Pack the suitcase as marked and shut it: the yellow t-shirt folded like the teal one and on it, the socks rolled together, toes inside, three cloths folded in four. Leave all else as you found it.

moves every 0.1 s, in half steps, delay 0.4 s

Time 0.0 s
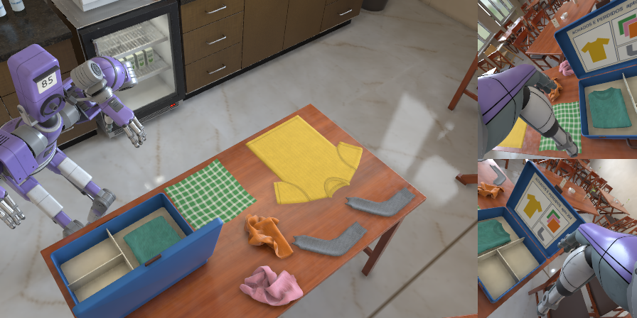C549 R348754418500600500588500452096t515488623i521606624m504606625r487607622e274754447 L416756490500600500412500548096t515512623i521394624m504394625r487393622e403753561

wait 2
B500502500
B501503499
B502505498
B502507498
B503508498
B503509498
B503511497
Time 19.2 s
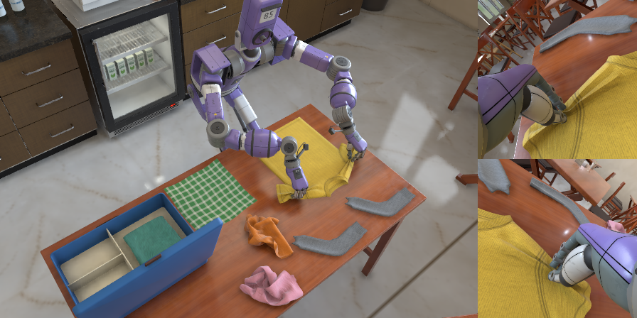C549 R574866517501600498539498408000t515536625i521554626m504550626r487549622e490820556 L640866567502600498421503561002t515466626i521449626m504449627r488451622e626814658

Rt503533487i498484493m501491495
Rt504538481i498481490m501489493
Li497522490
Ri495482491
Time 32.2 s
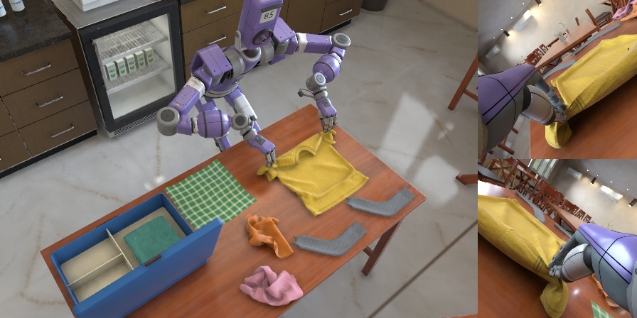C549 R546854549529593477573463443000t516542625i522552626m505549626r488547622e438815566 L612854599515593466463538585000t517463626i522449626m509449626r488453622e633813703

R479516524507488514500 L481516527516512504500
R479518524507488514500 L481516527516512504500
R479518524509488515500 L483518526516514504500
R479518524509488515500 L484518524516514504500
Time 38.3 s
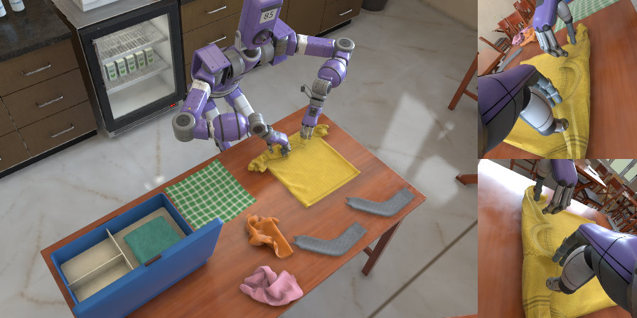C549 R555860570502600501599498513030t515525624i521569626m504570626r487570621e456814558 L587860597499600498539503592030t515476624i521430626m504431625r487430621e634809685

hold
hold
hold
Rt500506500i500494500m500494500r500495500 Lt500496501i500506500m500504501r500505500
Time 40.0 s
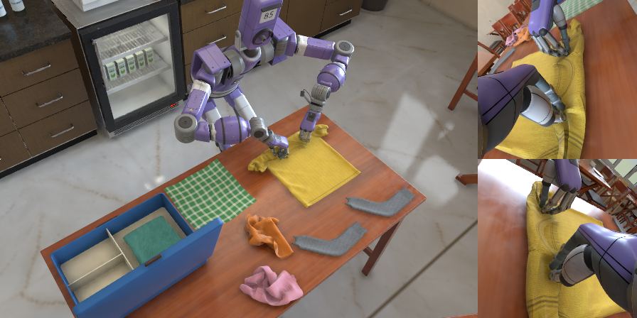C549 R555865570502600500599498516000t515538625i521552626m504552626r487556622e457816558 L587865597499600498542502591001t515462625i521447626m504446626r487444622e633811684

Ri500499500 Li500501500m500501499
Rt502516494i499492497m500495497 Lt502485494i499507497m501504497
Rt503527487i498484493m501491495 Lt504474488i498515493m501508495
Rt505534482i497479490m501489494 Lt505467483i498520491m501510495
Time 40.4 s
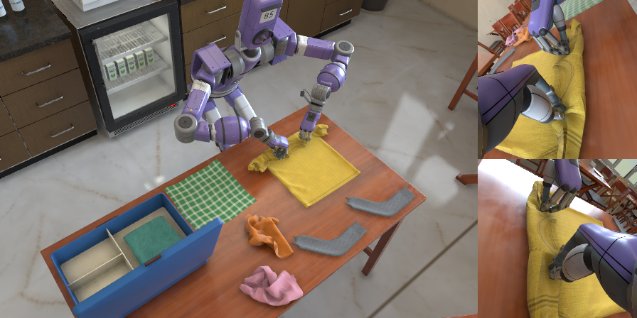C549 R555865570502600500599498516000t515540626i521550625m504548626r487549622e457816558 L587865597499600498542502591000t514459625i521450625m504451626r487450622e633811684

Li497519491m501510495
Rt505530484 Lt505472485
R502500501 L498500499t506472486i497519491m503510495
hold
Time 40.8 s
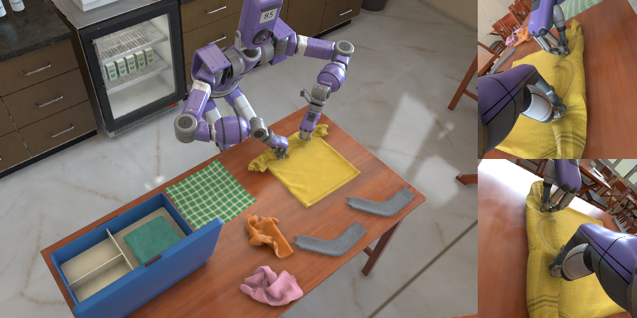C549 R555865570502600500599498516000t514545624i519551626m505547626r487547622e457816558 L587865597499600498542502591000t514454623i523451625m503453625r487453622e633811684

R502502501 L498502499
Lt506472485
hold
hold
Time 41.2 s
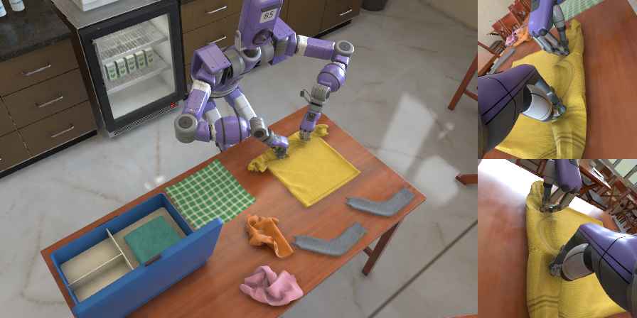C549 R556865571502600500599498516000t516545624i522551626m507547626r487547622e457816558 L586865596499600498542502591000t513451623i522451625m502453625r487453622e633811684

R500502500
L500502500
hold
hold
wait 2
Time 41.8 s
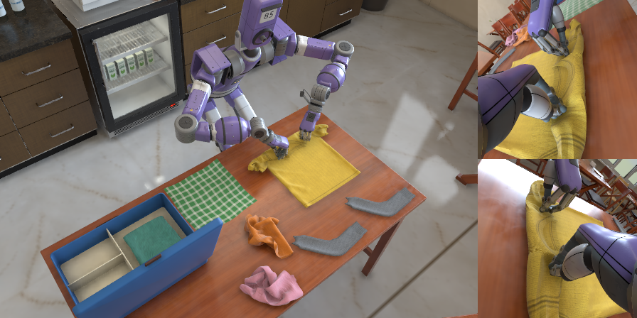C549 R556865571502600500599498516000t516545624i522551626m507547626r487547622e457816558 L586865596499600498542502591000t513451623i522452625m502453625r487453622e633811684

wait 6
R499494504500498500500 L497494503
R494488509500496500500 L493488506500502500500
R491482511499496502500 L491484511501504498500
R490480513499496502500m498490494 L490480513503504499500e503480503
R490480515501496503500 L490478513503504499500
R490480515501496503500 L488480513503504499500
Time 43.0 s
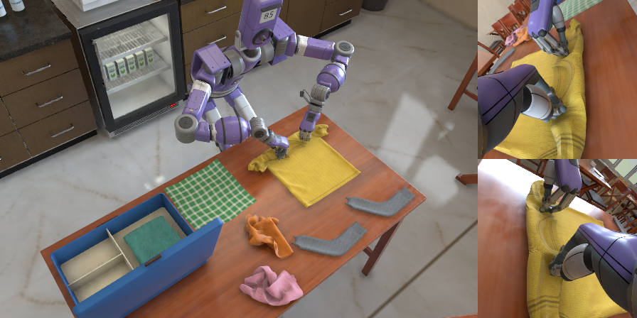C549 R555864571502600500598498517000t516545624i522551626m507547626r487547622e457815558 L586865597499600498542502591000t513451623i522451625m502453625r487453622e634811684

R490482513499496502500t500497501i499499500m499504500r501503500 L492484510502504501500t502505501i499498500m502497500r500496500
R494488510 L494488509
R499494504r500503500 L496494505500502500500
Rt501506497i500494498m500500499 Lt502496498i499505498m500501499
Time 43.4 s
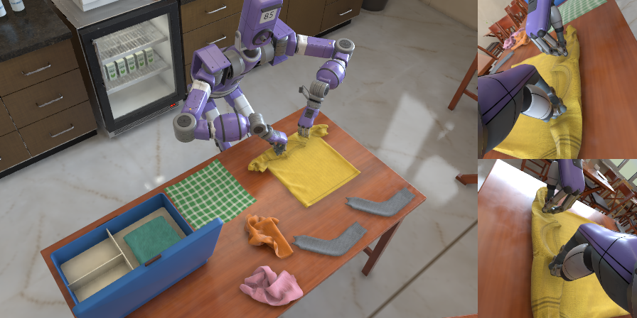C549 R553860574501600500598499520000t515546624i522551626m505547625r487547622e456814558 L584860600500600499545501589000t513451623i522452625m502453625r487453622e634807685

Rt501506497i500495498 Lt501497498m500501499
Rt501503499i500497499m500499500 Lt501500499i500503499m500499500
Rt501503499m500499500 Lm500499500
Rt501504499
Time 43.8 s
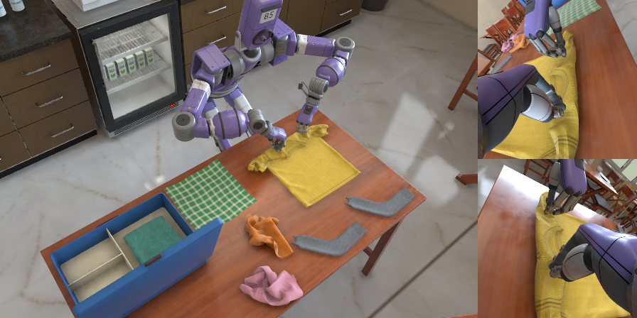C549 R552858576500600500598500522000t514542625i521552626m504550625r488550622e455813558 L583858601500600500546500589000t514454623i522448626m504450625r487449622e634807686

Rt500503499
hold
Lt500500499i500502500
hold
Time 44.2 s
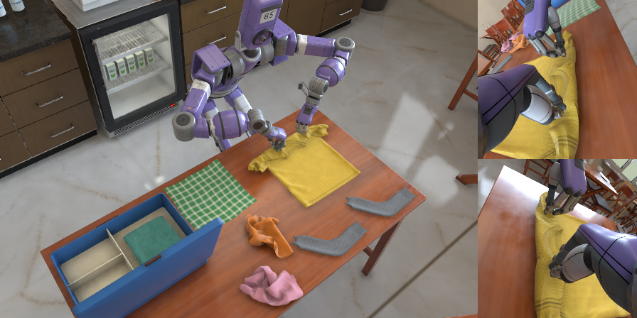C549 R552858576500600500598500522000t514543624i522552626m504550625r487551622e455813558 L582858601500600500546500589000t514455622i522448626m504450625r487449622e634807685

Lm499499501
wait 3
Lt501499500
hold
hold
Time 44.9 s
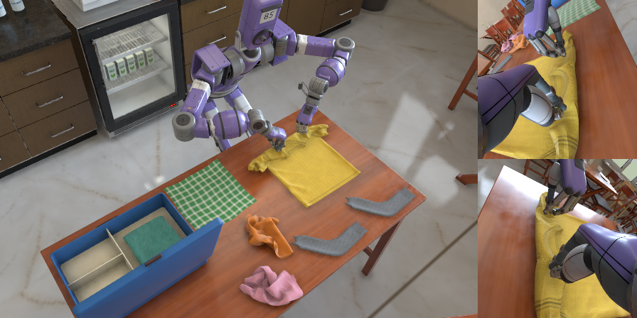C549 R552858576500600500598500522000t514543624i522552626m504550625r487551622e456813558 L582858601500600500546500589000t513456622i522449626m503450626r487449622e634807685

hold
hold
Lm501501500
Lm501501500
Lm501501499
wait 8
Ri500498499
hold
hold
Ri499497499
hold
hold
Ri500497499
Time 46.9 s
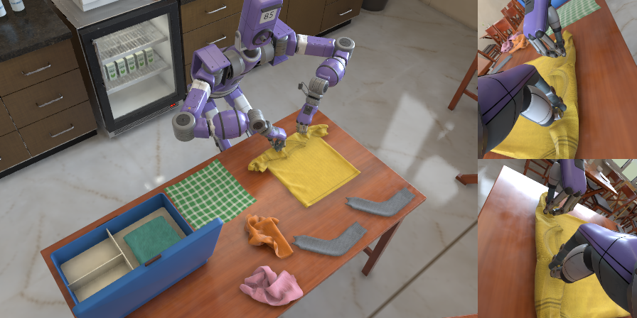C549 R552858576500600500598500522000t514543624i522552626m504550625r487551622e456813558 L582858601500600500546500589000t513456622i522449626m503450625r487449622e634807685

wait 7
R501500496500508500500 L504500495500492500500i501500500
R506500491500516500500t500500499i500501500m500503500r500503500 L508500490500482500500t500503501i501497501m500498500r500497500
R507500488500524500500t500489500i500510501m500511501r500508500 L511500489500474500500t500514502i501488502m500493500r500492500
R508500486501530498500t500480500i501516501m499522502r500519500 L513500488498470499500t500523501i501477502m499482500r500482500
R510500485499534497500t500479500i499514499m500515500r501516500 L514500486498468499500t500522501i501480500m500480501r501484500
R510502487498532499500i499514499m500512499r501510500e508496497 L512500487498468499500i499486498m501485500r501490500
R509502489500532500500i499508499r500507500 L511500489498468499500t501505500i498494498r500493500
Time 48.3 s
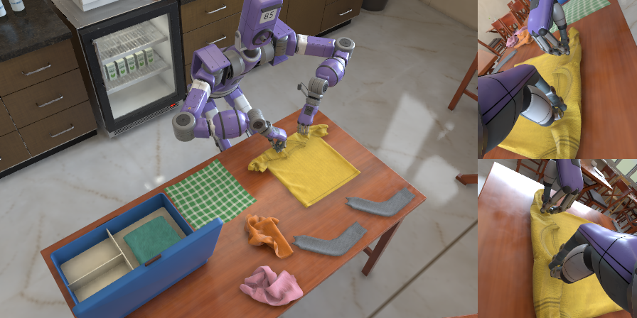C549 R553858574500600500599500511000t514541624i522554626m504553625r487554622e456813558 L584858600500600500536500593000t514459623i523446627m503447625r487446622e634807685

R507500488500532500500t501499501 L511500489500468500500i498499499
R506502490499532497500t501500501i500501500 L508502490500468500500
R506502490499532497500r500501500 L507502492498468499500
R506502491500534500500 L507502494498468499500e497502481
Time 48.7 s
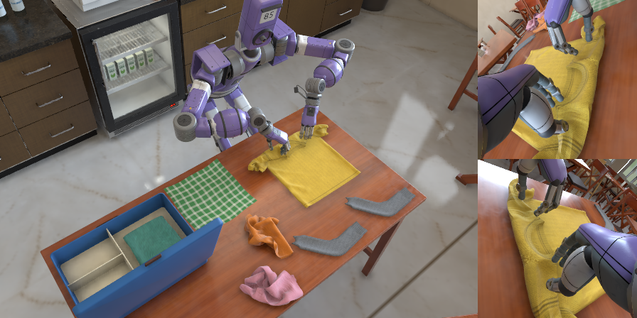C549 R555858571501600500599499489033t514522624i521570626m504570625r488569622e457813557 L586858597500600499515501599037t513480624i523427627m504429626r488431622e634808684

R505502493500532500500 L507502494498468499500t501499501i499501500e497500480
R502504494498532499500 L504502495500468500500e495502474
R501506496498530499500 L501502496500470500500i499501499
R503510499500520500500 L503508497498480499500t500499500
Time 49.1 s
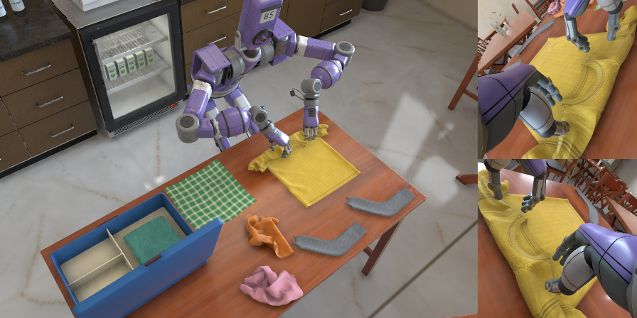C549 R556858569502600499593498464037t515521625i521573626m504572625r487573622e459814557 L589859595501600498490502599038t514480624i522427626m504428625r487427622e633809681

R503514499500508500500 L501516498500492500500
R501522498500504500500 L501522498500496500500
R500528500 L501528498500496500500
R500526500500502500500 L501526498
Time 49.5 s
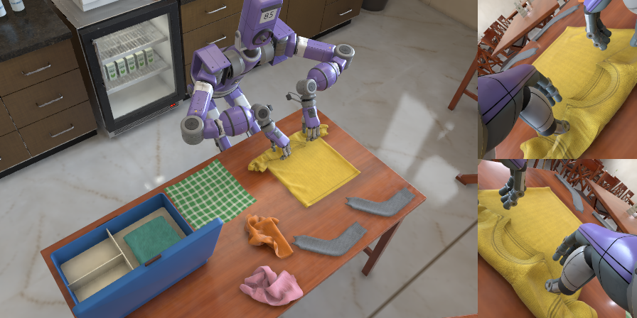C549 R557860568502600499582498443036t515521625i521572626m504572625r488573622e464817556 L590860594501600497466503594036t515479625i521428625m504428625r487427622e632810675

R500518500 L500518500
R500508500 L500508500
R500504500
L500502500
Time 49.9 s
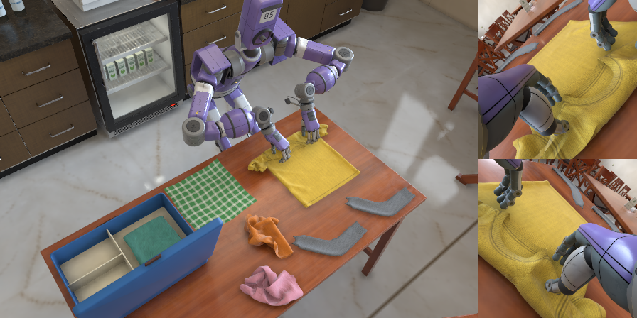C549 R557864568502600499581498441036t515521625i521572626m504572625r488573622e465819556 L590865594501600498464503593036t515479625i521428625m504428625r487427622e632813674

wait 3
Rt500505500i500495500m500495500r500495500 Lt500495500i500503500m500505500r500505500
Rt500506500 Li500504500
Ri500494500m500495500r500495500 Lt500495500m500505500r500505500
Rt500506500i500494500m500495500r500495500 Lt500495500i500504500m500505500r500506500
Rt500506500i500494500m500495500r500495500 Lt500495500i500504500m500505500r500506500
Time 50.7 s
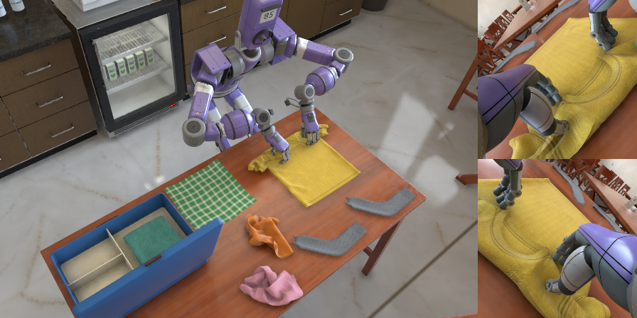C549 R557866568502600499581498441037t515521625i521572626m504572625r488573622e465820557 L590866594501600498464503593036t515478625i521428625m504428625r487427622e632814674

Rt500506500i500494500m500495500r500495500 Lt500495500i500504500m500505500r500506500
Rt500506500i500494500m500495500r500494500 Lt500494500i500504501m500505500r500506500
Rt500506500i500494500m500495500r500495500 Lt500494500i500504501m500505500r500506500
Rt501507500i500494500m500495500r500494500 Lt500494500i500505500m500505500r500506500
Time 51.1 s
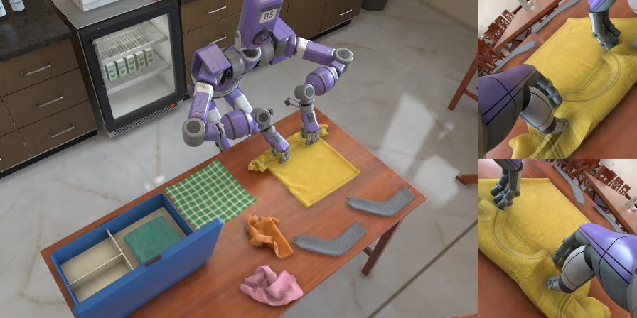C549 R557866568502600499581498441024t515526625i521565626m504565625r488566622e465820557 L590866594501600498464503593025t515474625i521433625m504434626r487435622e632814674

Rt501507500i500494500m500494500r500494500 Lt501494499i500508499m500506499r500506500
Rt500508499i500493499m500494499r500494500 Lt501493499i500508499m500506499r500506500
Rt500509499i500493499m500494499r500494500 Lt500493500m500505500r500506500
Rt500509499i500494499m500494500r500494500 Li500505500m500505500r500506500
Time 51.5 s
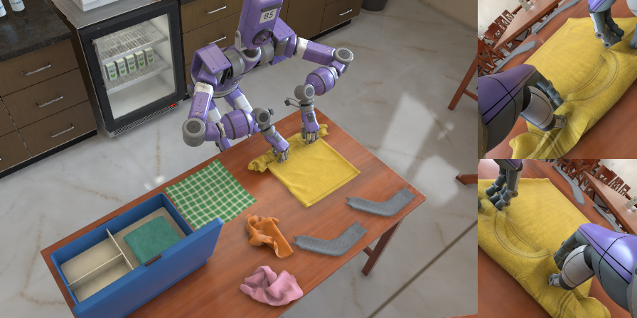C549 R557866568502600499581498441013t514531625i521558626m504559626r488560622e465820557 L590866594501600498464503593014t514468625i521437626m504440626r487442622e632814674

Rt500503499i500494499m501494500r500494500 Lt500494500i500505500m500505500r500505499
Rm501493499 Lt500492499i500505500m500505500
Rt501515495i498492497m501495497 Lt500492499i500506499m500505500
Rt502528490i498487494m501493495 Lt500492497m500502498
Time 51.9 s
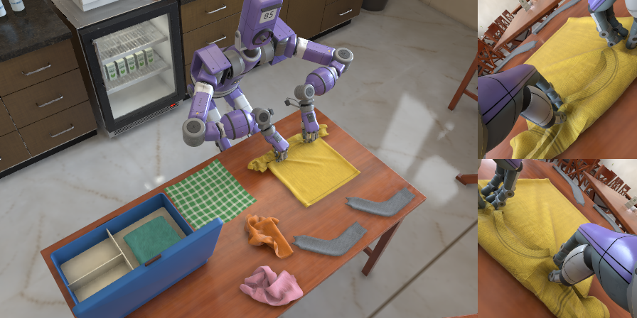C549 R557866568502600499581498441002t515536626i522552626m503554626r487552622e465820557 L590866594501600498464503593002t515463625i521445625m504446625r487449622e632814674

Rt504538483i497480491m501491494 Lt502478492i499513495m500507496
Rt504538482i497479490 Lt503466485i498519491m501510494
Lt504462482i498522490m501511494
Rm500490495
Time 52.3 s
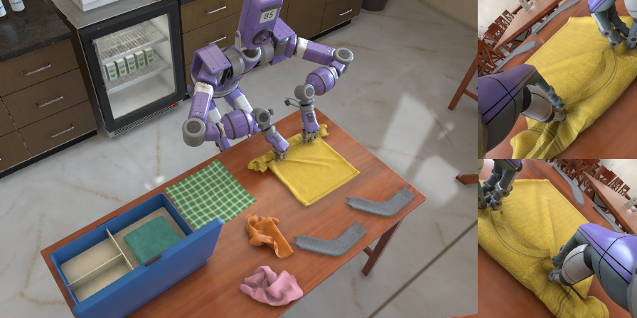C549 R557866568502600499581498441000t515536625i521551626m504551626r487547622e465820557 L590866594501600497464503593000t515461626i521447626m504450627r487453621e632814674

hold
Lm501511494
hold
hold
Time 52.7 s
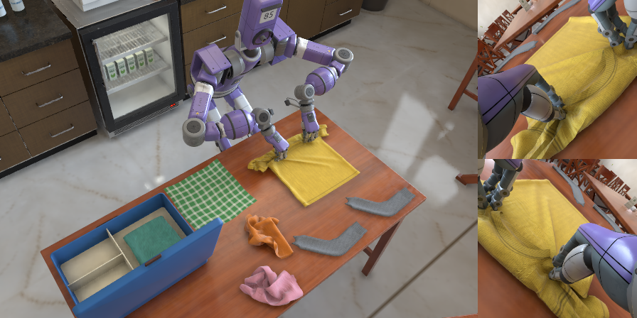C549 R557866568502600499581498441000t515539625i522552626m505551626r487547622e465820557 L590866594501600497464503593000t515459626i521447626m504450626r487453621e632814674

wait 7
R497498503500498500500 L499496504500502500500
R495490507499494502500 L495490507502506501500
R492484510501492503500 L492484510502508501500
R490478513502490501500 L491478511502510501500
R490476515502488501500 L491476511502512501500
R490478515501488503500 L491478511502512501500e504478510
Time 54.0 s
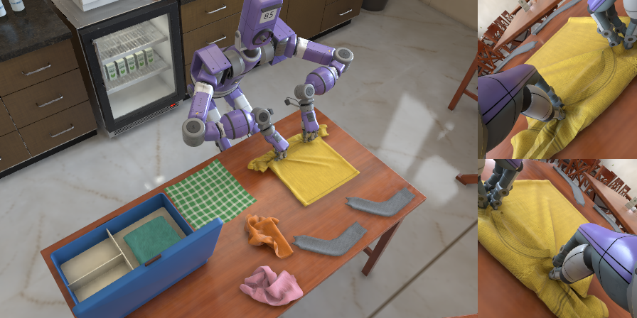C549 R557865569501600499582498443000t515539625i522552626m506551626r487547622e464819556 L589865595501600498466502594000t515459626i521447626m503451626r487453621e632814675

R493482512501490503500 L492482510502508501500
R495486507e494484498 L493488508502506501500
R497494503500498500500 L497494503
R499498502500498500500 L499498502
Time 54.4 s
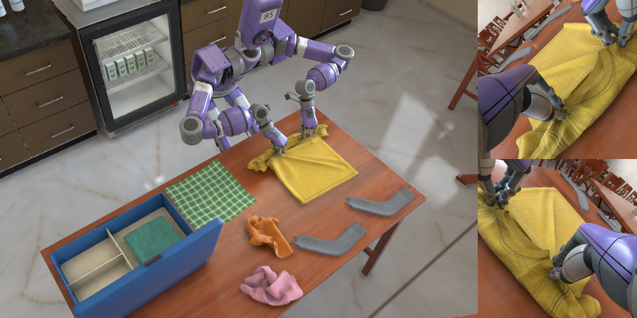C549 R555861571501600500586499449000t515539625i522552626m506551626r487547622e462817556 L587861597500600499473501596000t515459626i521447626m503451626r487453621e632811676

hold
R500500500
hold
hold
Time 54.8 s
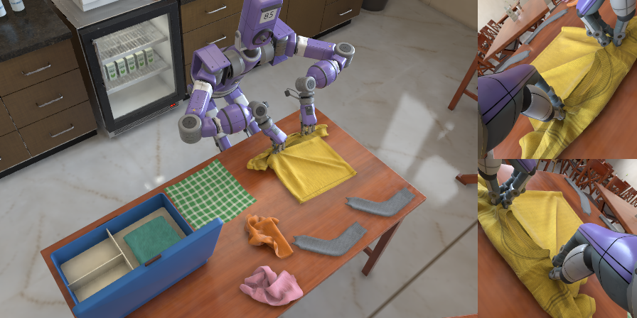C549 R554858573500600500588500452000t515539625i522552626m506551626r487547622e461815556 L586858598500600500476500597000t515459626i521447626m503451626r487453621e633809677

Rt504535483i497479490m499491495
Rt503522490i498490496m499499497r499507501
Rt501499498i499507500m499511500r499520502
Rt500485499i499516500m500515500r500520500
Rt500480500i500519498m500519500r501514499
Ri500516499r501507498
Rt500493500i500507499m500507500r500505499
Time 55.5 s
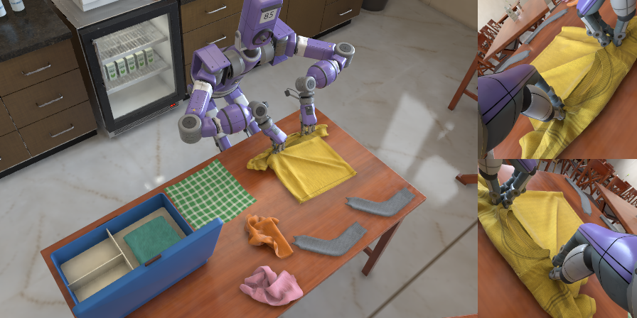C549 R554858573500600500588500452000t515539625i522552626m504551625r487548622e461815556 L586858598500600500476500597000t515459626i521447626m503451626r487453621e633809677

Ri500501500m500501500
hold
hold
hold
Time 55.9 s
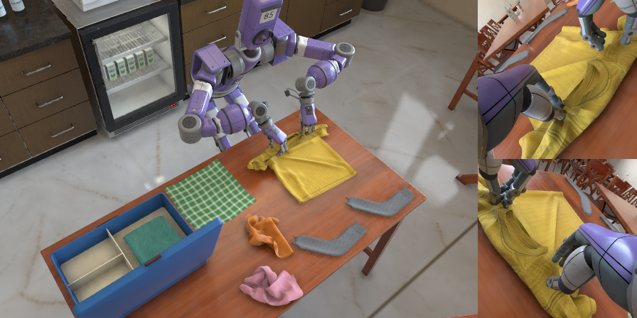C549 R554858573500600500588500452035t515522624i521572625m504571625r488569622e461815556 L586858598500600500476500597000t515459626i521447626m503451626r487453621e633809677

hold
hold
hold
R500488500500496500500 L497496503500508500500
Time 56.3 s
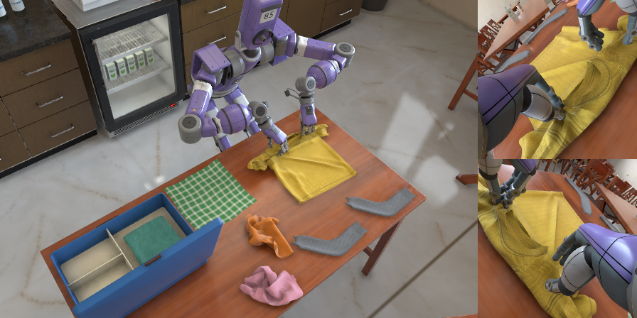C549 R554858573500600500588500452035t515522624i521572625m504571625r487572621e461815556 L586858598500600500476500597000t515459626i521447626m503451626r487453621e633809677

R497474501500490500500 L494490509500514500500
R495466502500486500500 L490486513500518500500
R494464504500484500500 L487488516500522500500
R493472508500482500500 L486490518500524500500
R489480511502482501500 L485492520502524501500
R485486516501482503500 L485494522502522501500
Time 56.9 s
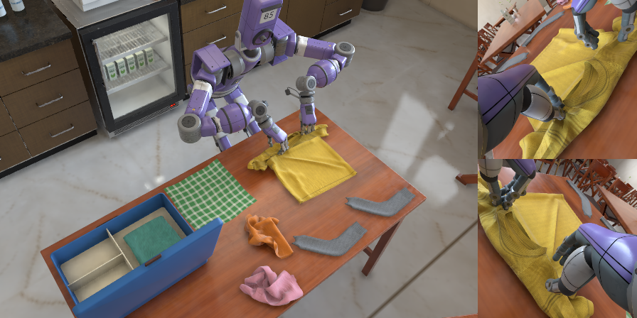C549 R553855573500600500590500457035t515522624i521572625m504571625r487572621e460812556 L585857599500600500483500599000t515459625i521447626m503451626r487453621e633808680

R481488520501480503500 L481496525503522499500
R476492527501480503500 L480498529504522500500
R473494530501482503500 L480498529504522501500
R475496529501484503500 L484498524502520501500
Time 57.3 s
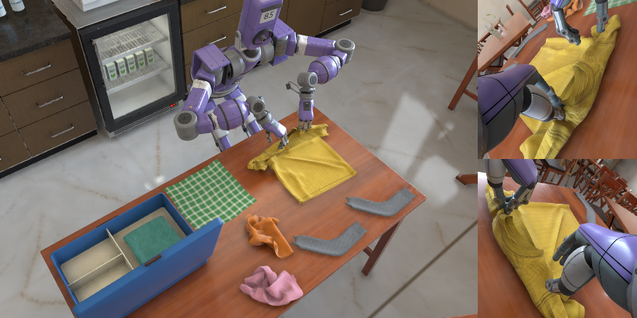C549 R552850575500600500595500468035t515522624i521572625m504571625r487572621e458810557 L582855603500600501499499600000t515459625i521447626m503451626r487453621e634807683

R480498522501488503500 L489498517502514501500
R489500511 L493500508
hold
hold
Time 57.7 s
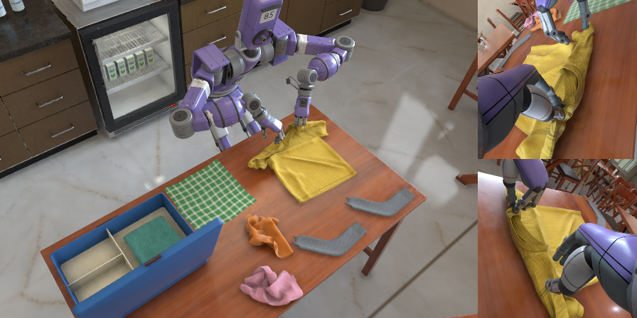C549 R546847581497600500599503483035t515522624i521572625m504571625r487572621e452808558 L578854610500600503517497598000t515459625i521447626m503451626r487453621e634806688

hold
hold
L500498500
R503496499 L502492501
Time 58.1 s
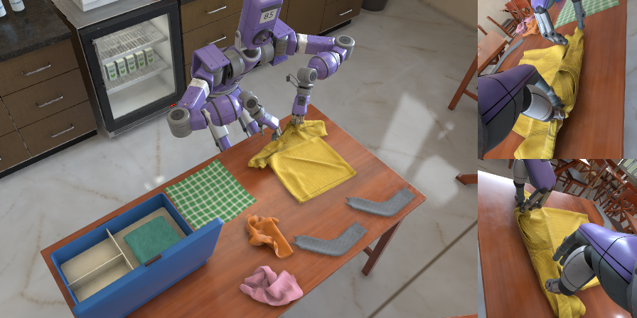C549 R544847583497600501599504487035t515522624i521572625m504571625r487572621e451808559 L577854611500600503522497598000t515459625i521447626m503451626r487453621e634806688

R503492499500502500500 L504482500498500499500e500484504
R503490499499502497500 L508472497498498499500
R503488497499502497500 L508468497
R504486495499504497500e504490500 L508466497497498501500
R506486496e501486498 L510464496
R505486498501504498500e503490499 L510464497497498501500
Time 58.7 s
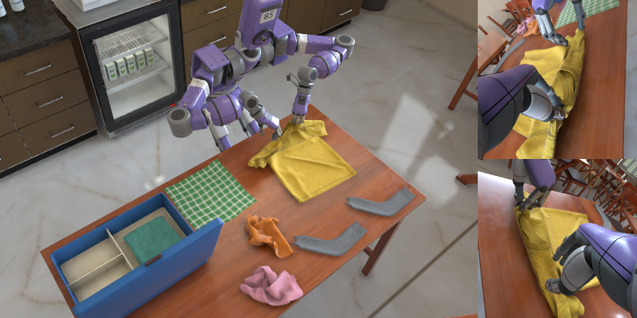C549 R544846583496600501599504486035t515522624i521572625m504571625r487572621e452808558 L577852611500600503522497598000t515459625i521447626m503451626r487453621e634804689

R503488497501504498500 L508466497
R503490497 L506474496498498499500
R503492497498502499500 L505480498
L503490499
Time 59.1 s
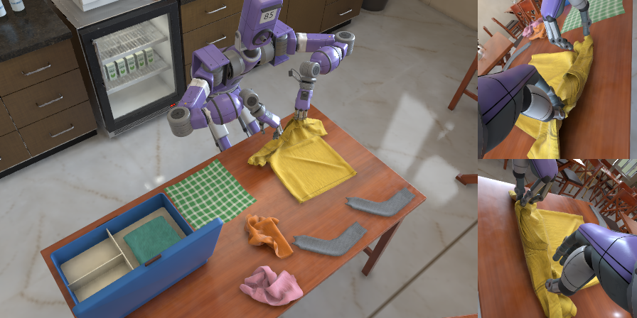C549 R545843582499600500599501484035t515522624i521572625m504571625r487572621e452806558 L579844610500600501520499598000t515459625i521447626m503451626r487453621e634799690

R500498500
hold
hold
hold
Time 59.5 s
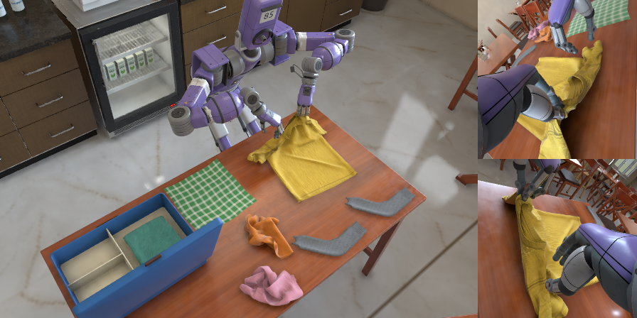C549 R546841581499600500598501482035t515522624i521572625m504571625r487572621e453805558 L580839610500600500519500598000t515459625i521447626m503451626r487453621e634798691

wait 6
R507502503502506505500t500496500i500504500m500504500r500504500
R517504505504512512500i500505500m500505500r500505500
R526508506506516517500t500496500
R526512506509520521500
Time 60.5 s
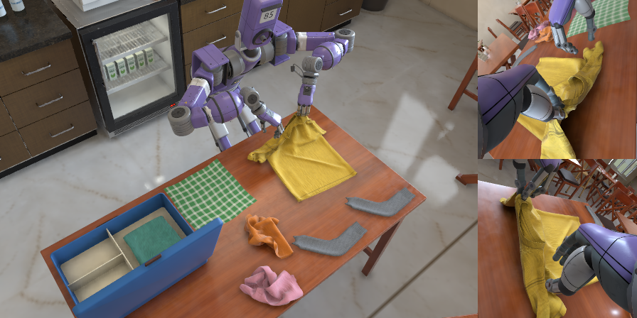C549 R546841581499600500598501482035t515522624i521572625m504571625r487572621e453805558 L580839610500600500519500598000t515459625i521447626m503451626r487453621e634798691

R524516505508522523500 L500498500
R522518505507522525500
R517520505507522525500
R513520505508522523500
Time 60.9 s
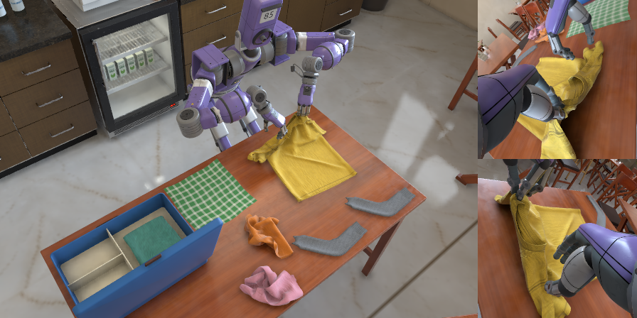C549 R550842583490599504596511473043t515518624i521576625m504576625r487576622e462805555 L581839610500600500519500598000t515459625i521447626m503451626r487453621e634798691

R509522504507516516500
R505526504504508510500
R501532507503504508500
R500532506502502505500
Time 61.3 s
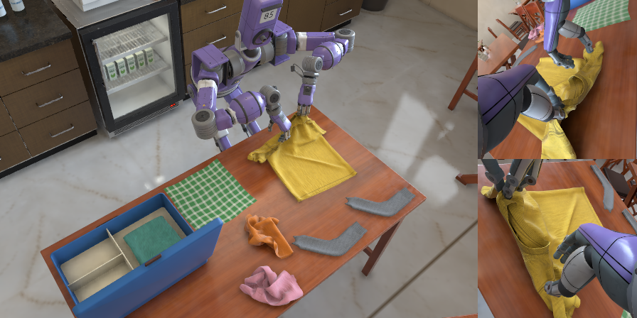C549 R553847584471595515584533457044t515518624i521576625m504576625r487577622e479804553 L581838610500600500519500598000t515459625i521447626m503451626r487453621e634798691

R498528506503502503500
R498522506503502503500
R499512504
hold
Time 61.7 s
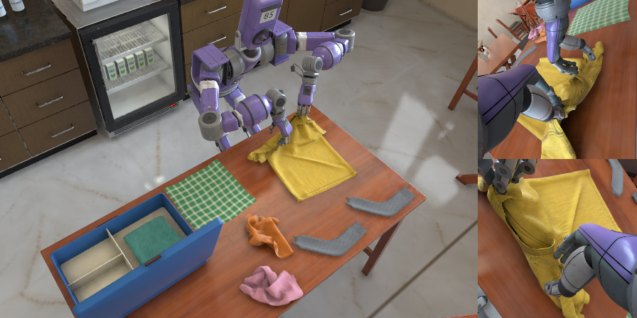C549 R554853586466592519580539454044t515518624i521576625m504576625r487577622e483807554 L580838610500600500519500598000t515459625i521447626m503451626r487453621e634798691

hold
R500500500
hold
R503500497499502497500
